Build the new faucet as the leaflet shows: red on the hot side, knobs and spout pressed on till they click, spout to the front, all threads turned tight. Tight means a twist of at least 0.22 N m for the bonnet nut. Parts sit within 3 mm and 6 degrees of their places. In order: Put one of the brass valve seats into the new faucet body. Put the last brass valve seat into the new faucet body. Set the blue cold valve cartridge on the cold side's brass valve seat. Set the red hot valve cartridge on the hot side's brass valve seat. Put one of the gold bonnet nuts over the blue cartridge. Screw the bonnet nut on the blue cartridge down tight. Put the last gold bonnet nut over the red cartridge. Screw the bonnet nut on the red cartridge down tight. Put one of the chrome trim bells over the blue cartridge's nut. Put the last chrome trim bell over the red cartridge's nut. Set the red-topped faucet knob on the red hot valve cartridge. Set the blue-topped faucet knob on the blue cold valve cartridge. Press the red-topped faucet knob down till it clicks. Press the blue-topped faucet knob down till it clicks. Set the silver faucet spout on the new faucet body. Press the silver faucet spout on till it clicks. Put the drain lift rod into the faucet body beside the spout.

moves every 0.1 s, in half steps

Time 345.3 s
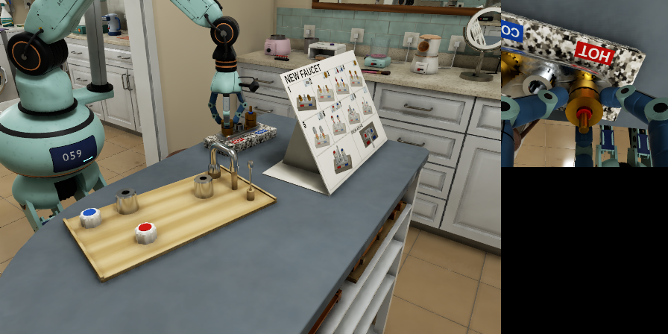C526 R489592514500600500421500439037t500473646i522513646m477513647e418480516

R499502502500392500500t500495500i506503500
R500502500500390500500m497502500
R500500500500392500500
R498500499502392501500
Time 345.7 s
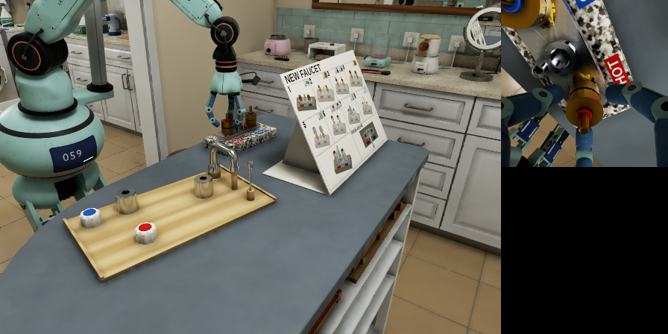C526 R489592514500600500493500400047t500469646i527516646m473516647e418480516

R498500499502392501500t500499501
R501500498500390500500
R500500500500390500500
R500500500502390501500
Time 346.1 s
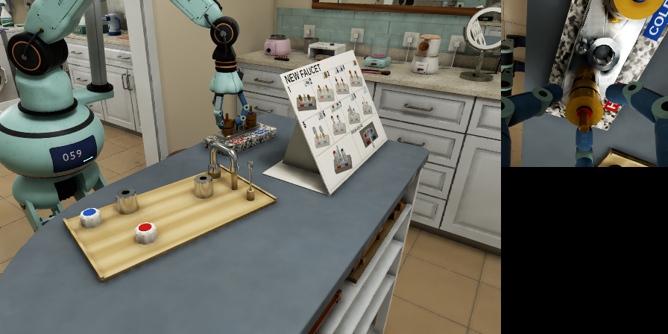C526 R489592514500600500569500428047t500468647i527516646m473516647e418480516

R500500500502392501500
R500500500500390500500
R500500500500390500500
R500500500500392500500
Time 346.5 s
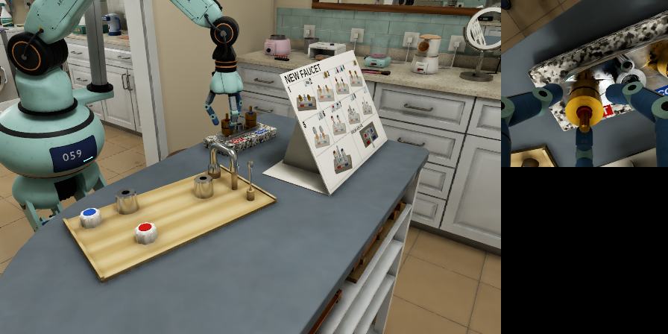C526 R489592514500600500600500502047t500468647i527516646m473516647e418480516

R500500500502390501500
R500500500502390501500
R500500500500390500500
R500500500500390500500
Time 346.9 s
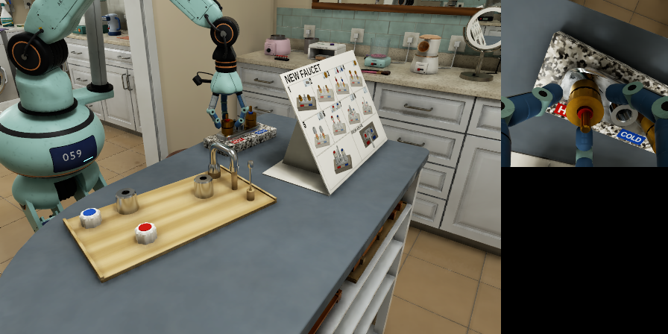C526 R489592514500600500565500576047t500468647i527516646m473516647e418480516

R502500501500392500500
R500500500500392500500
R500500500500390500500
R500500500502390501500
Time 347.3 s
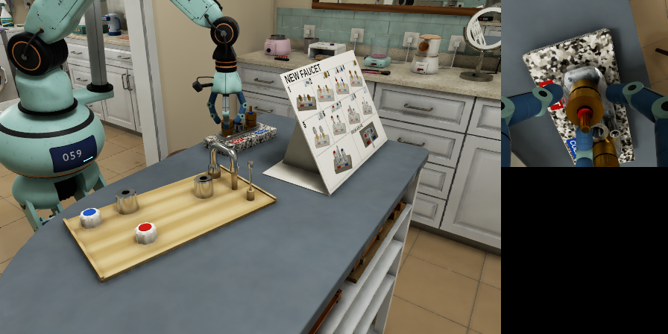C526 R489592514500600500488500599047t500468647i527516646m473516647e418480516

R500500500502390501500
R500500500500388500500
R500500500500390500500
R500500500500392500500
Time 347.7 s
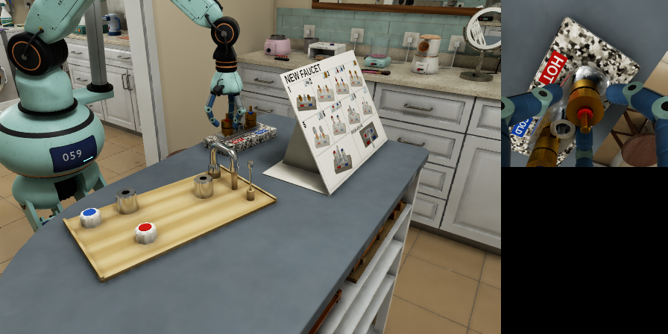C526 R489592514500600500418500557047t500468647i527516646m473516647e418480516

R500500500502400501500
R500500500502436501500
hold
hold
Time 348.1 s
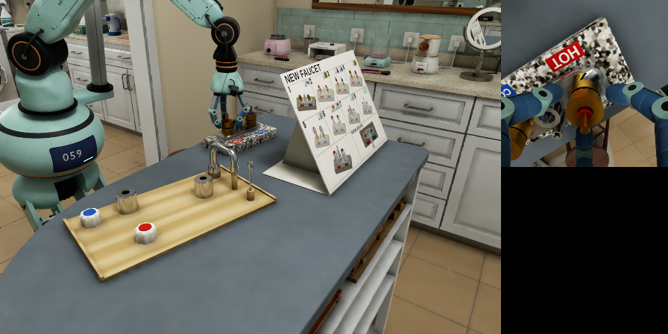C526 R489592514499600500403499522047t500468647i527516646m473516647e418480516

hold
hold
hold
R500502500
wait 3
Rt500511500i491495501m509495500
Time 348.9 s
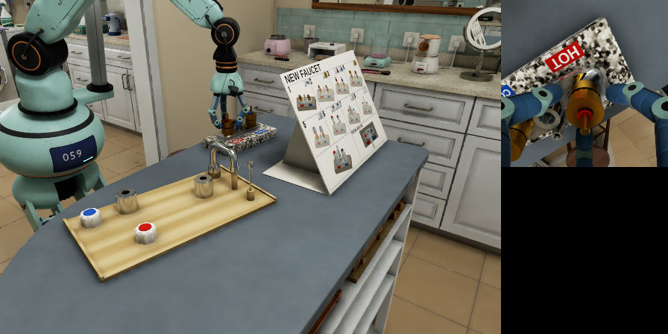C526 R489593514499600500403499523047t500468647i527516646m473516647e419480516

Rt500504499i497498499m504498499
Rt500504500i497498500m504498500
Rt500501500i499499500
Rt500506499i494497499m505497499
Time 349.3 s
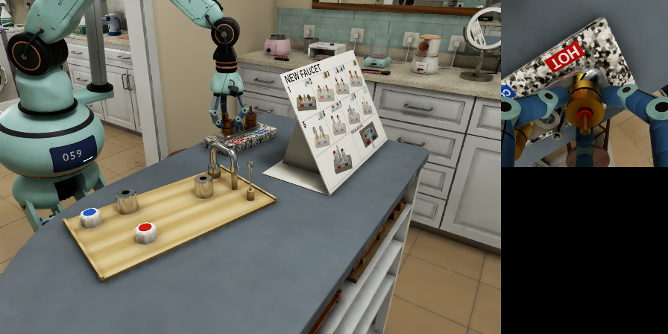C526 R489593514499600500403499523036t500474647i523513646m478513647e419480516

Rt500505500i497498500m504498500
Rt500501499m502499499
Rt500504498i495497497m506497497
Rt500507496i490494495m510494495
Rt500508497i490494495m511494495
R500500500498524499500
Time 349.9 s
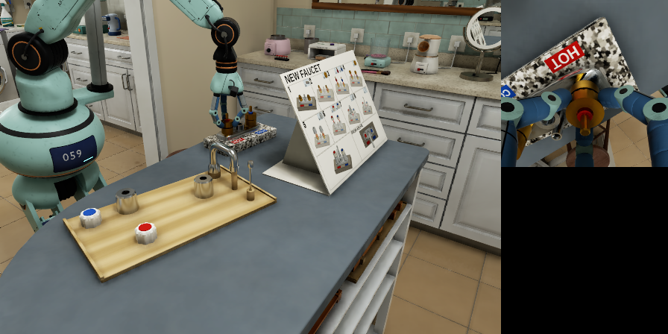C526 R489593514499600500403499525030t500478646i520511646m480512646e419480516

R500500500498568499500
R500500500500598500500
R500500500500608500500i490496496m509493496
R500498500498610499500
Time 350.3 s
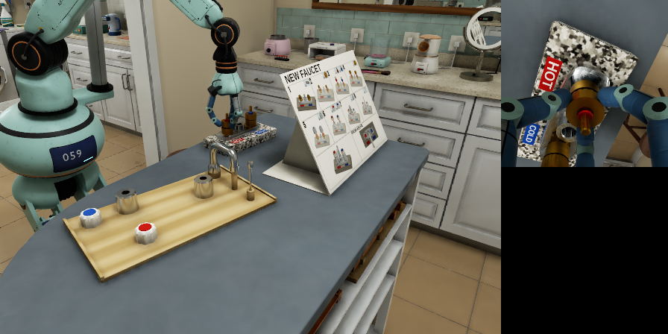C526 R489593514500600500444500583030t500477646i521511646m481512646e419480516

R500498500498610499500
R500500500500610500500
R500500500500610500500
R500498500500612500500
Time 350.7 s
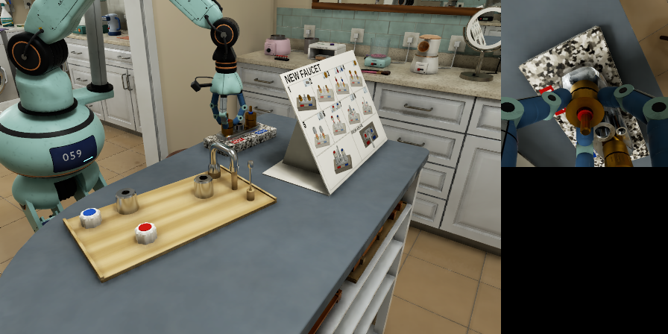C526 R489593514500600500525500597030t500477646i521511646m481512646e418480516

R500498500500610500500
R500500500500608500500
R500498500497610501500
R500498500497610501500
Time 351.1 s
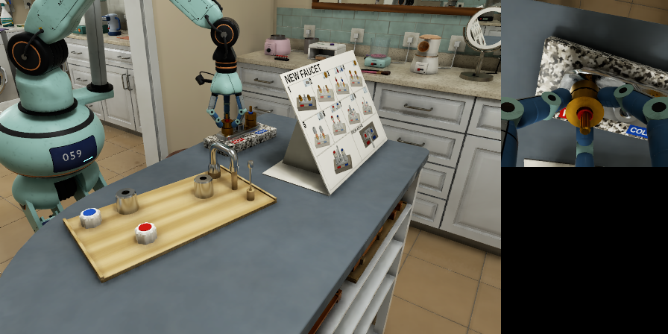C526 R489593514500600500588501547030t500477646i521511646m481512646e418480516

R500500500500612500500i489497496m508493496
R500498500501612498500
R500498500498608499500
R500498500500608500500
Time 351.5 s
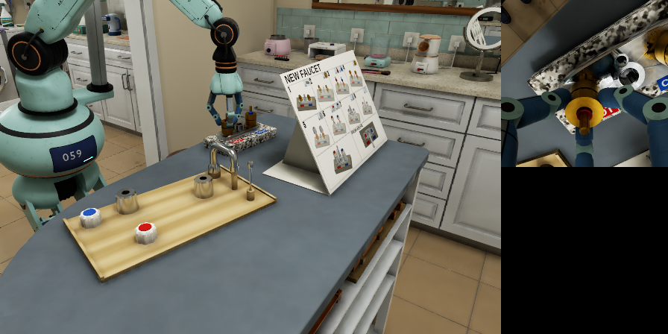C526 R489593514500600500594500466030t500477646i520511646m480511646e418480516

R500498500500610500500
R500498500500610500500
R500498500498610499500
R500498500498610499500
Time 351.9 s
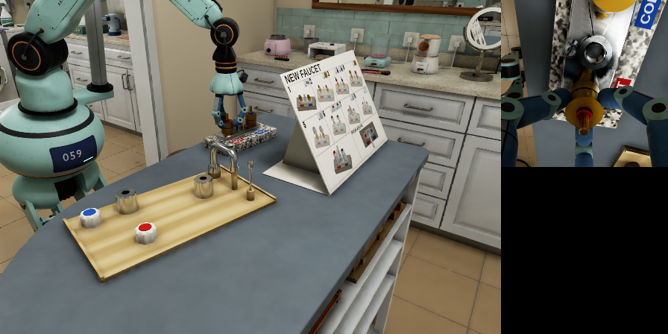C526 R489593514500600500538500408030t500477646i520512646m480511646e418480516

R500498500500610500500
R500498500500612500500
R500498500500610500500
R500498500498608499500i491496497
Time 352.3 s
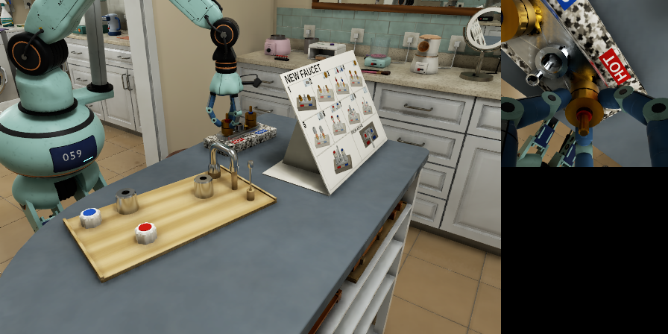C526 R489593514500600501456500410030t500477646i520512646m480511646e418480516

R500498500498610499500
R500498500500610500500
R500498500500608500500
R500498500500584500500
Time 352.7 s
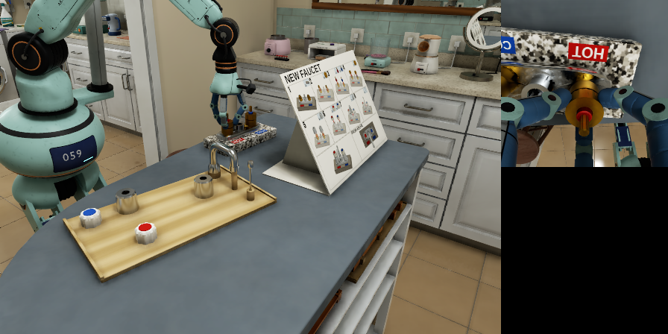C526 R489593514500600500405500469030t500477646i520512646m480511646e418480516

R500498500500542500500
hold
Ri491495496
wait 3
R500496500
hold
hold
Rt500506498i493496497m507496497
Rt500502499i498499499m503499499
Rt500499500i501501500m499501500
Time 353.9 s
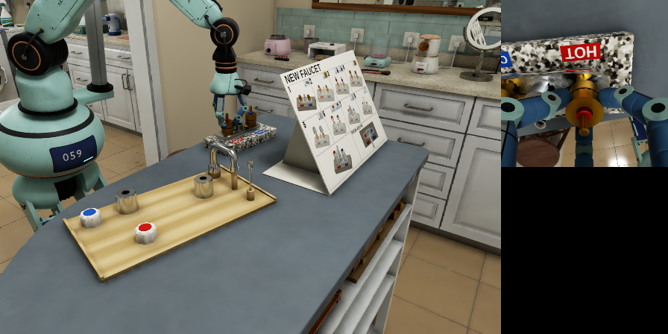C526 R489593514500600501402500479031t500477646i520512646m479511646e418480516

Rt500497500i503502500m497501500
Rt500495500i504502500m496502500
R500500500t500493500i506503500m494503500
Rm496503500
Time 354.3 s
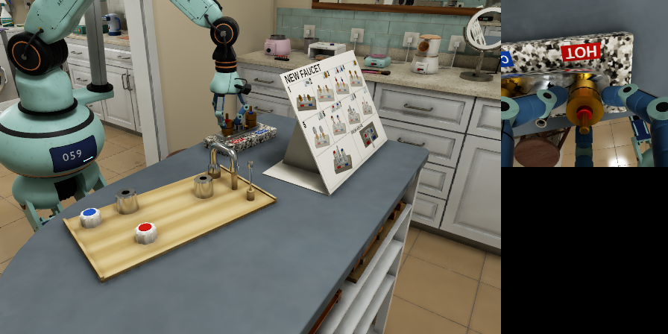C526 R489592514500600501402500479041t500472646i524514646m475514646e418480516

hold
R500502500500492500500
R500500500500454500500
R500500500500412500500
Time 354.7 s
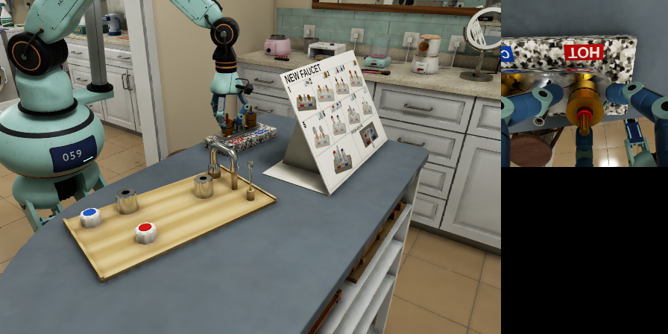C526 R489593514500600500406500465047t500469646i527516646m473515646e418480516

R500500500500394500500
R500500500500392500500
R500500500502390501500
R500500500502390501500
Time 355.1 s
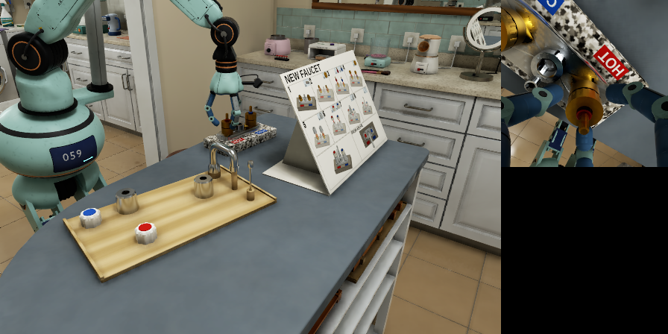C526 R489592514500600500462500407047t500468646i527516646m473515646e418480516

R500500500500392500500
R500500500500392500500
R500500500502390501500
R500500500502390501500
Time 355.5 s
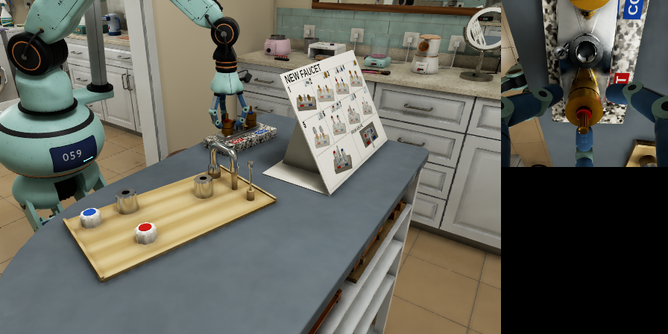C526 R489592514500600500543500410047t500468646i527516646m473515646e418480516

R500500500500390500500
R500500500500392500500
R500500500502390501500
R500500500502392501500
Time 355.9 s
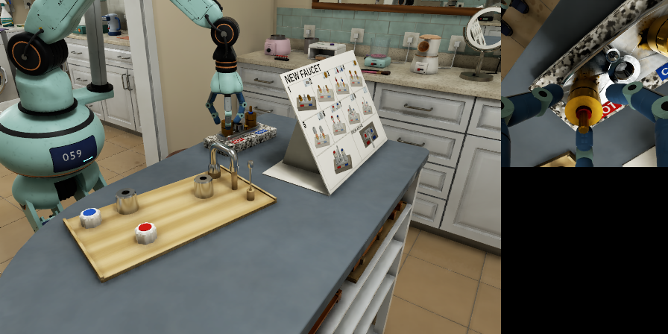C526 R489592514500600500596500472047t500468646i527516646m473515646e418480516

R500500500500392500500
R500500500500390500500
R500500500502390501500
R500500500502392501500
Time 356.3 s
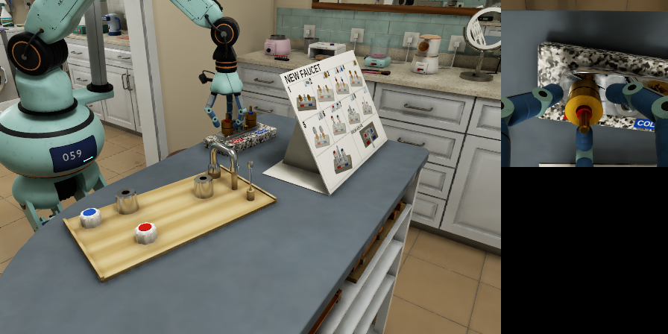C526 R489592514500600500585500552047t500468646i527516646m473515646e418480516

R500500500500390500500
R500500500500390500500
R500500500500390500500
R500500500502392501500
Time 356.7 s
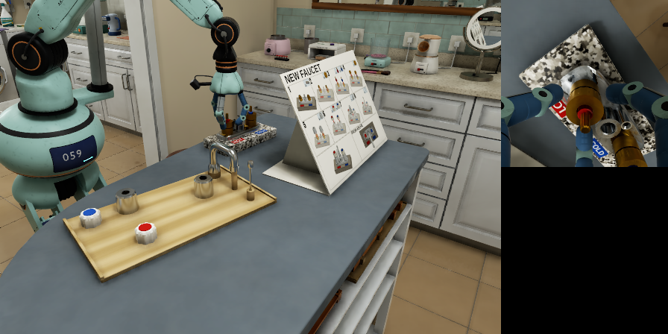C526 R489593514500600500519500598047t500468646i527516646m473515646e418480516

R500500500502390501500
R500500500500390500500
R500500500500390500500
R500500500500390500500
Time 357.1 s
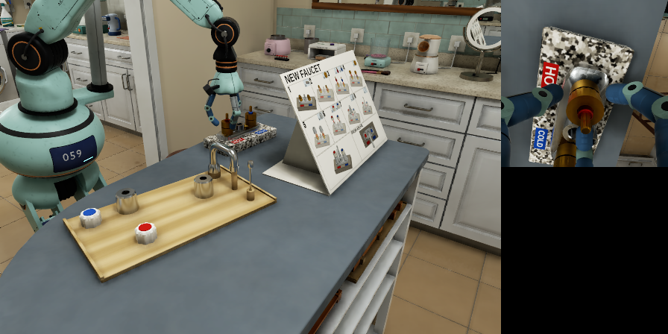C526 R489592514499600500440500580047t500468646i527516646m473515646e419480516

R500500500503390499500
R500500500502398501500
R500500500500438500500
R500500500500478500500
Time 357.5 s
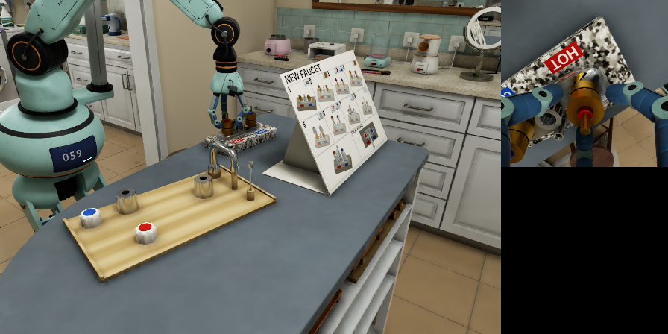C526 R489593514500600500403500524047t500468646i527516646m473515646e419480516

hold
hold
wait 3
R500502500
hold
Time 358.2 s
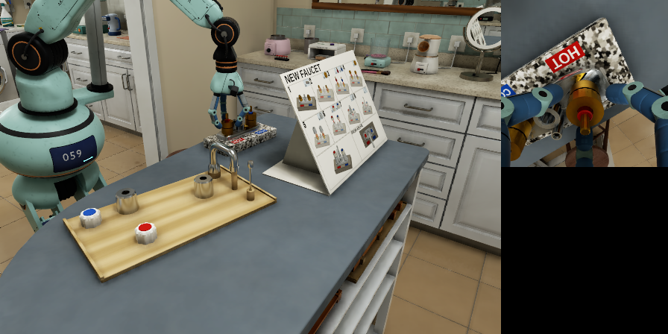C526 R489593514500600500402499522047t500468646i527516646m473515646e419480516

hold
hold
Rt500510500i491495500m509495500
Rt500503499i497498499m504498499
Rt500503500i497498500m503498500
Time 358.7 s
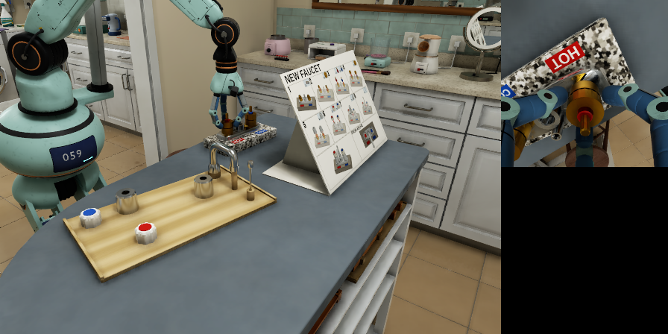C526 R489593514500600500402499522036t500474646i523513646m478513646e419480516

Rt500504500i496498500m504498500
Rt500503501i497498501m503498501
Rt500504500i496498500m504498500
Rt500501500i498499499m503498499
Rt500505498i493496497m507496497
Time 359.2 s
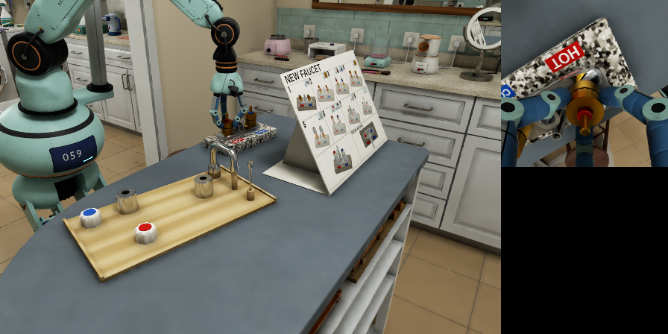C526 R489593514499600500402499522032t500477646i521512646m479512647e419480516

Rt500508497i490494495m511494495
Rt500508496i489494495m511494494
R500500500500524500500t500507497
R500500500500568500500i490494496
R500498500498596499500
